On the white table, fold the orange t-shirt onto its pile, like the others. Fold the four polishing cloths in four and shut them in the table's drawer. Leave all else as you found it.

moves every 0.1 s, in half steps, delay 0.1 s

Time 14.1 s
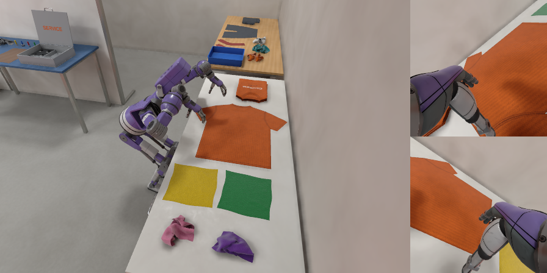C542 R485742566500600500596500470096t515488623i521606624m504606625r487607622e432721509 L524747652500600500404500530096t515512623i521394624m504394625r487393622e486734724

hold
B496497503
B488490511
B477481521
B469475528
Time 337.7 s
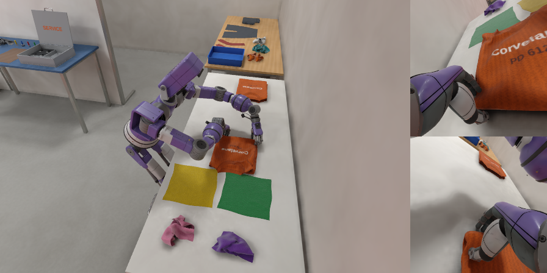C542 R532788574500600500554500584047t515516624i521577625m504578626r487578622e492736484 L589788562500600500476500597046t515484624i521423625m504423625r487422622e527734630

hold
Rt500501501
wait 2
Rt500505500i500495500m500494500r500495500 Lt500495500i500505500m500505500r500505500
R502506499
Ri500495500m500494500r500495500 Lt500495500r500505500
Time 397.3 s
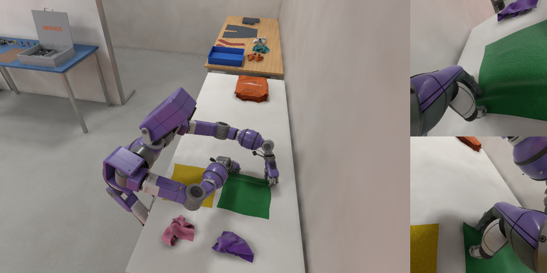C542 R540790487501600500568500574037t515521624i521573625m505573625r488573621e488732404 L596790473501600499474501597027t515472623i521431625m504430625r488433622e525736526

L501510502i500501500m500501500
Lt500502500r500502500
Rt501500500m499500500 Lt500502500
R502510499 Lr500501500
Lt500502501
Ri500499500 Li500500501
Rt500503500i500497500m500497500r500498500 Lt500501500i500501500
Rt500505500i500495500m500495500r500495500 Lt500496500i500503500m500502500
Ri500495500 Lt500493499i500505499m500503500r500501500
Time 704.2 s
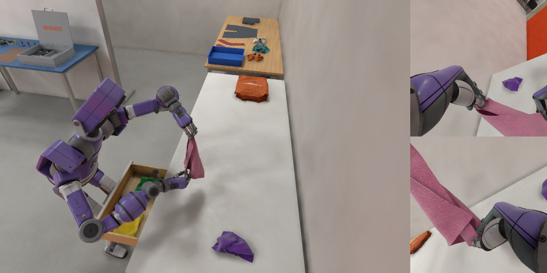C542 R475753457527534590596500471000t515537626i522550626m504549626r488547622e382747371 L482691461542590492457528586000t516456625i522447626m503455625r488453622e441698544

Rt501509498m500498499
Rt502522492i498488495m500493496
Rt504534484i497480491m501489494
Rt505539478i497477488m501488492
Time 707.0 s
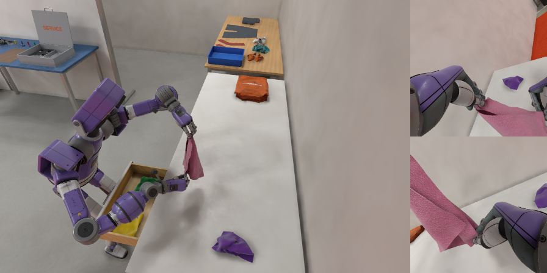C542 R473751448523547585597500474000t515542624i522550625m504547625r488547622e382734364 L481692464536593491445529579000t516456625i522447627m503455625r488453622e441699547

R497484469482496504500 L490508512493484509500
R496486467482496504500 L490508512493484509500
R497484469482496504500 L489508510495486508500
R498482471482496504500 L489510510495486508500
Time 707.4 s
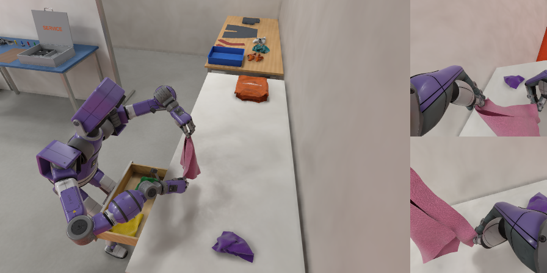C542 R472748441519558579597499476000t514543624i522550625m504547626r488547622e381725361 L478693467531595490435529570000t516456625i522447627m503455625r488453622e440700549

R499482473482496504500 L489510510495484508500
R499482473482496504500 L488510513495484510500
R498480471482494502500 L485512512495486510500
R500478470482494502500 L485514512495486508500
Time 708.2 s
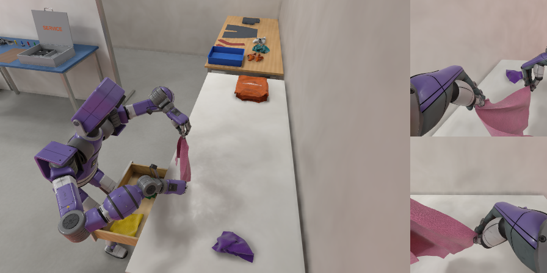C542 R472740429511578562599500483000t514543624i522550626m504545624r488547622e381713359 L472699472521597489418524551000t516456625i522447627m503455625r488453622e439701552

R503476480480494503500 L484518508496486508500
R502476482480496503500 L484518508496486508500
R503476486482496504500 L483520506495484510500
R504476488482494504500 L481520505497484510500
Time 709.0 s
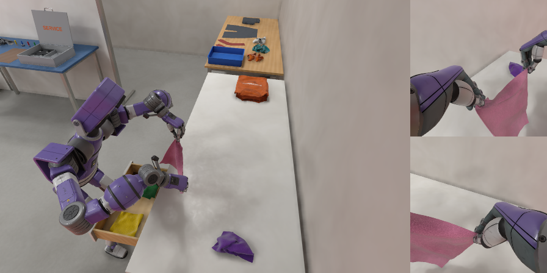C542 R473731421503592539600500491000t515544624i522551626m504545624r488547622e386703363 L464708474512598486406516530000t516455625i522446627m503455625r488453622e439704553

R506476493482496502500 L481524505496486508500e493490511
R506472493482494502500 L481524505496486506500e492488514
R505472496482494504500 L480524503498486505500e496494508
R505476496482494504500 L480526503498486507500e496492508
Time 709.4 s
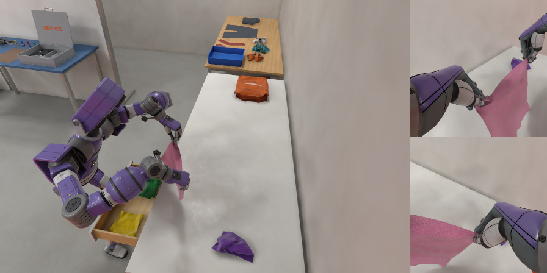C542 R474725419499596527600502495000t515544624i522551626m504544624r488547622e390697366 L460713475509598485403512520000t516455625i522446627m503455625r488453622e437702555

R508474497484496502500t505533481 L482524502498488507500
R506478498484496504500 L484522504498490505500e495492510
R504484500488496502500 L489518504498492505500
R504490500492498501500 L492512503500494504500
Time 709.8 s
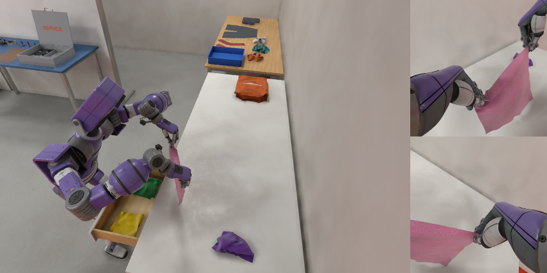C542 R475720418496599516600504498000t515544624i522551626m504544624r488547622e393692370 L456718476506599484401508512000t516455625i522446627m503455625r488453622e436701556

R503494497
hold
hold
hold
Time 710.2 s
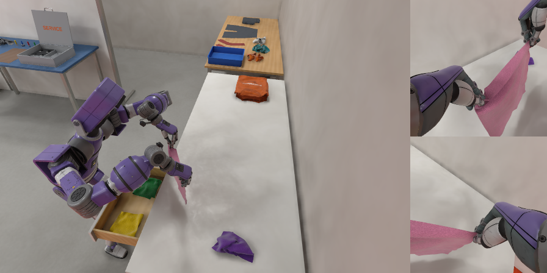C542 R475719418496599513600504498000t515544624i522551626m504544624r488547622e393691371 L456719476505599484401507510000t516455625i522446627m503454625r488453622e437701556

hold
R500500500
L498500501
hold
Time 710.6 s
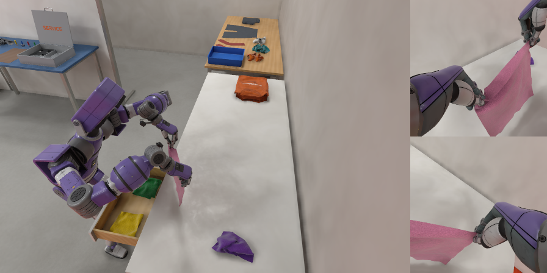C542 R475719418496599513600504498000t515544624i522551626m504544624r488547622e393691371 L456719476505599484401507510000t516455625i522446627m503454625r488453622e437701556

hold
hold
hold
hold
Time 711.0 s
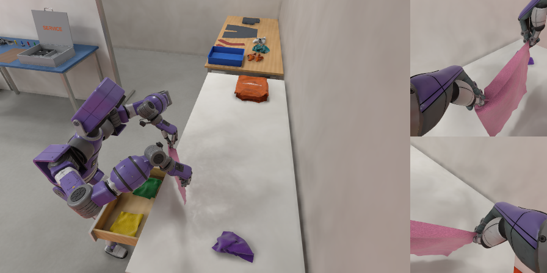C542 R475719418496599513600504498000t515544624i522551626m504545624r488547622e393691371 L455719476505599484401507510000t516455625i522446627m503454625r488453622e437701556

hold
hold
hold
hold
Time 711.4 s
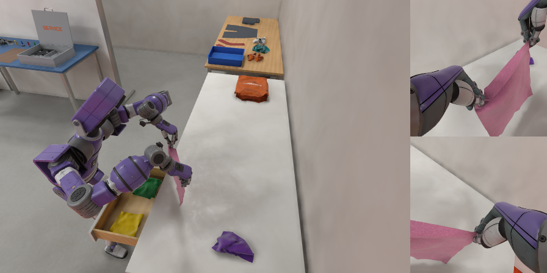C542 R475719418496599513600504498000t515544624i522552626m504545624r488547622e393691371 L455719476505599484401507510000t516455625i522446627m503454625r488453622e437701556

hold
hold
hold
hold
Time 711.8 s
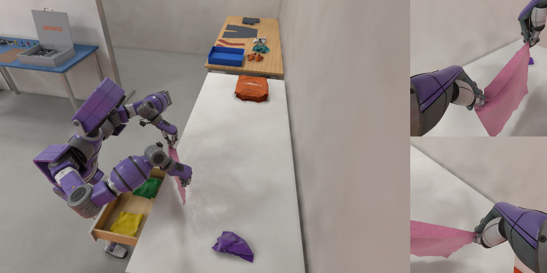C542 R475719418496599513600504498000t515544624i522552626m504545624r488547622e393691371 L455719476505599484401507510000t516455625i522446627m503454625r488453622e437701556

hold
hold
hold
hold
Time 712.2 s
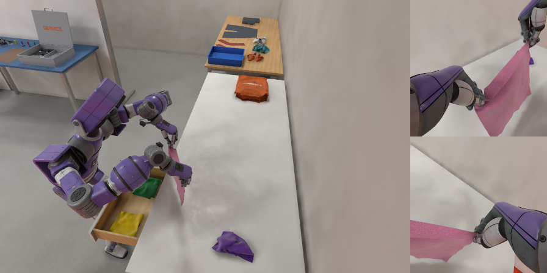C542 R475719418496599513600504498000t515544624i522552626m504545624r488547622e393691371 L455719476505599484401507510000t516455625i522446627m503454625r488453622e437701556

hold
hold
hold
hold
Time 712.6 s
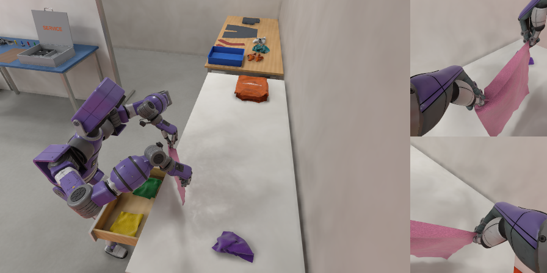C542 R475719418496599513600504498000t515544624i522552626m504545624r488547622e393691371 L455719476505599484401507510000t516455625i522446627m503454625r488453622e437701556

hold
hold
hold
hold
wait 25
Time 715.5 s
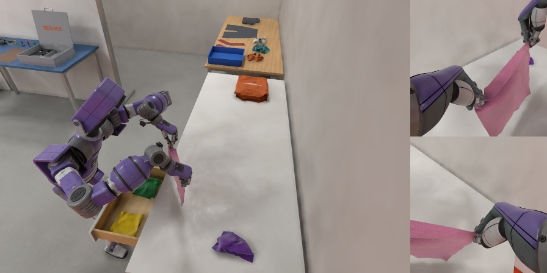C542 R475719418496599513600504498000t515544624i522552626m504545624r488547622e393691371 L455719476505599484401507510000t516455625i522446627m503454625r488453622e437701556

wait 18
L501500502499502498500
L501502502499504498500
R502500499 L501504502499506496500
L500504500499510496500
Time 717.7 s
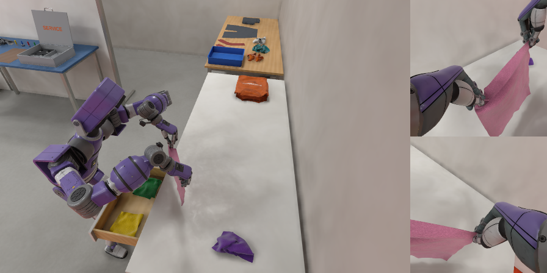C542 R475719418496599513600504498000t516544624i522552626m504544624r488547622e393691371 L456719476506598484401508512000t516455625i522446627m503454625r488453622e436702557

R503502501 L501506502499512496500
L499506503498514494500
L499506503497516492500
R502500499 L501506502497516492500
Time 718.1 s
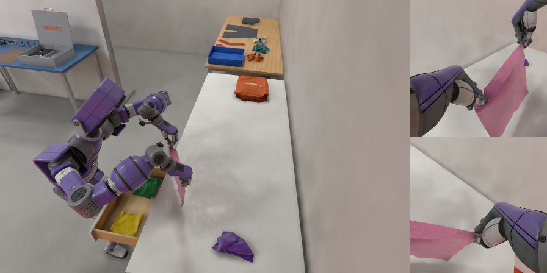C542 R476720418496599513600504498000t516544624i522552626m504544624r488547622e393692371 L456720476508598482403512521000t516455625i522446627m503454625r488453622e434704561

L501506504498514494500
R502502499 L501506504498514494500
R503502501 L501508502498516494500
L501508502498516494500
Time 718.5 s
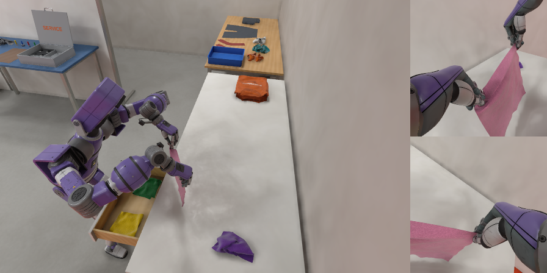C542 R476720418496599513600504498000t516544624i522552626m504544624r488547622e394692371 L456722476510597479406517531000t516455625i522446627m503454625r488453622e431707566

R502500499 L499506503498514494500
R502500499 L500506504498514494500
L501506504498516494500
R502500499 L501506504498516494500
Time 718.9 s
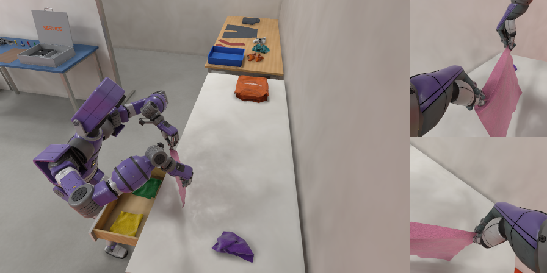C542 R476720418496599513600504498000t516544624i522552626m504544624r488547622e394692371 L456723477512596476411521540000t516455625i522446627m503455625r488453622e428709570

R502502499 L501506502497514492500
R502502499 L501508502497514492500
R502500499 L501508502498516494500
R504500499 L501506502498516494500
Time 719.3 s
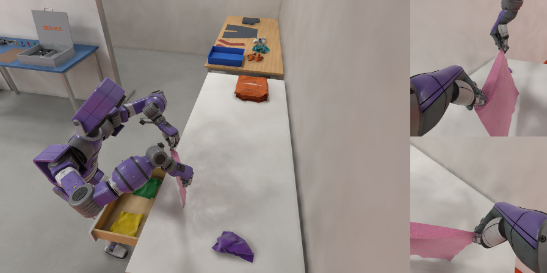C542 R477721419496599513600504498000t516544624i522552626m504544624r488547622e394692371 L457724477514595473417526549000t516454625i522446627m503455625r488453622e424711574

L501506504498514494500
R502500499 L500506504498514494500
R502500499 L500506504498514494500
R502500499 L501506502498516494500
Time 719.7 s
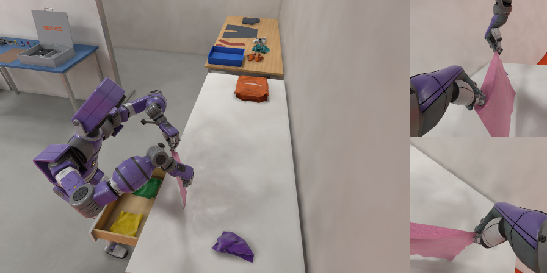C542 R477721419496599513600504499000t516544624i522552626m504544624r488547622e394692372 L457725477515594470424531557000t516454625i522446627m503456624r488453622e421712577

L501508502498516494500
R502500499 L501508502498516494500
R502500499 L501508504498516494500m502508495
R503500497 L501506504498514494500
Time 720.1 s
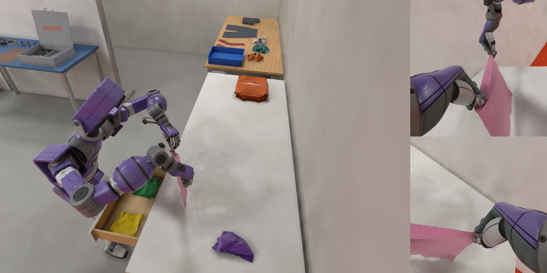C542 R477721419496599513600504499000t516544624i522552626m504544624r488547622e395692372 L457727477515593467432534565000t516454625i522446627m503456624r488453622e417713580

R503500497 L501508502498514494500
L501508502498516494500
R502500499 L501508504498516494500
L501506504497514492500
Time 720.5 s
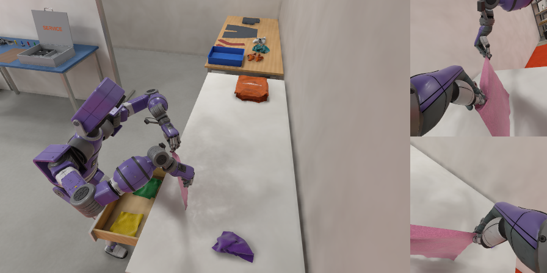C542 R478721419496599513600504498000t516544624i522552626m504544624r488547622e395692372 L457728477516592463441538571000t517453625i523445627m505454625r488453622e415714582

R502502499 L501506504497514492500
L501506502498516494500
R502500499 L501508502498516494500
R502500499 L501508502498516494500
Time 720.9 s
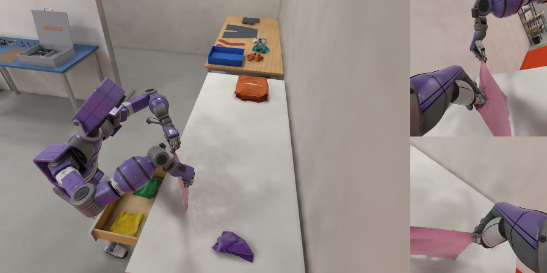C542 R478722419496599513600504498000t516544624i522552626m504544624r488547622e395692372 L458730478516590460451542576000t518453625i523445627m505454625r488453622e413714584

L501506504498514494500
R502500499 L501506504498514494500
R502500499 L501506502498512494500
R502502499 L501504502499510496500
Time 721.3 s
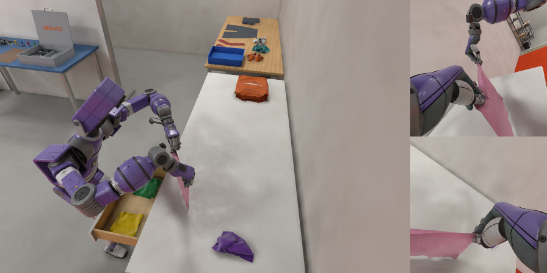C542 R478722419496599513600504498000t516544624i522552626m504544624r488547622e395692372 L458731478516589457461546580000t517453625i523445627m505454625r488453622e411715585

L501504502499508496500
L501502502499506496500
L500502500499504498500
L500500500
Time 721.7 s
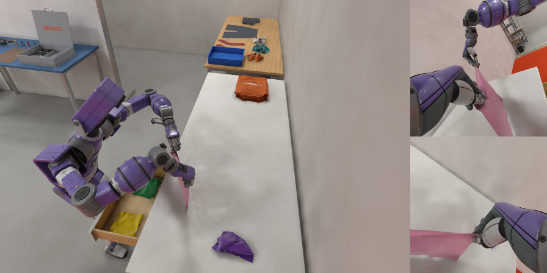C542 R479722419496599513600504498000t516544624i522552626m504544624r488547622e395693372 L458732478516588455467548582000t517453624i523445627m505454625r488453622e411715585

hold
hold
hold
hold
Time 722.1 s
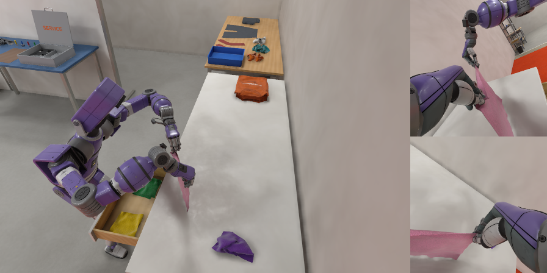C542 R479722419496599513600504498000t516544624i522552626m504544624r488547622e395692372 L458732478515588455467547582000t517453624i523445627m505454625r488453622e411715585

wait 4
R504504500 L503506503
R508510504 L508512504
R513518506 L512518504
R517522506501500497500 L517522505
R522528507 L522528507e503502497
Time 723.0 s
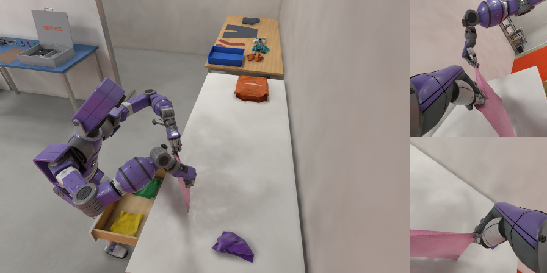C542 R481725420496599513600504498000t516544624i522552626m504544624r488547622e397694373 L460734479515588455467547582000t517453625i523445627m505454625r488453622e411716585

R524530506501500497500 L524532508e503504497
R524530508500500496500 L527532509502500499500e505504496
R525530510500500496500 L527532509e505508496
R527532509 L528532511
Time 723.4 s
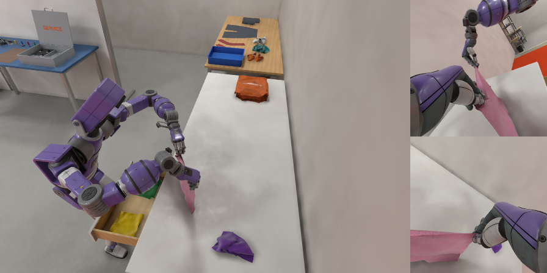C542 R486731422499599514600502499000t516544624i522552626m504544624r488547622e400698376 L465741480515588456468547582000t517453625i523445627m505454625r488453622e412717584

R526532507501500497500 L527530509
R527530509502500495500 L527530509
R527530509 L528530511
R527530509501502497500 L528530511
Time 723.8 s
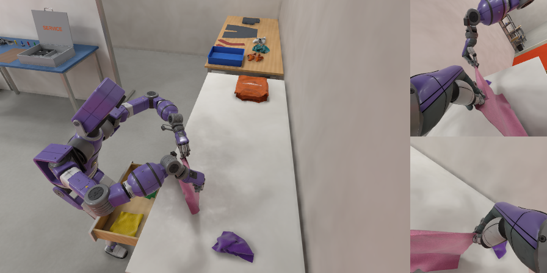C542 R492738424501599515600499499000t516544624i522552626m504544624r488547622e403701379 L471748482515588456468547582000t517453625i523445627m505454625r488453622e413720583

R529530509500502496500 L528530511
R529530509 L528530511
R529528509502500495500 L528530511
R528530511 L529530510
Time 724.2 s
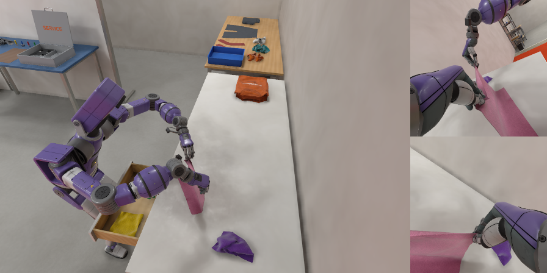C542 R498744426503599515600497498000t516544624i522552626m504544624r488547622e406705383 L477754485515588456468547582000t517453624i523445627m505454625r488453622e415724581

R527530509500502496500 L529530510
R529530509500502496500 L528530511
R529528509502500495500 L528530511
R529528509502500495500 L527528509
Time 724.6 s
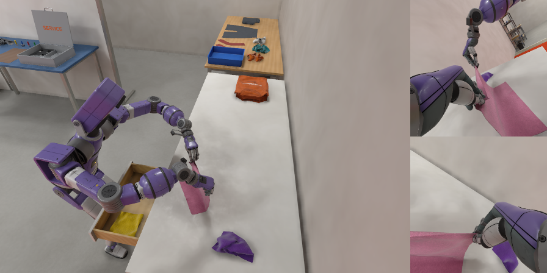C542 R504751428506598517600495498000t516544624i522552626m504544624r488547622e409709387 L483761487515588456468547582000t517453624i523445627m505454625r488453622e417728578

R529528509502502495500 L529528510
R529528510502502493500 L528528511
R529528510 L528528511
R529528509502502495500 L528528511
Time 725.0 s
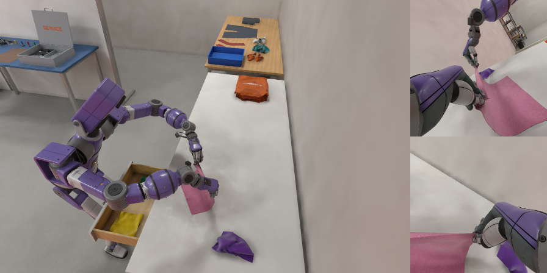C542 R510757430510598518600491497000t516544624i522552626m504544624r488547622e412713393 L489767489515588456468547582000t517453625i523445627m505454625r488453622e419732575

R529526510502502495500 L529528510
R527526509502500495500 L527526509
R524520508500500496500 L522522509
R517516505500502496500 L515514507
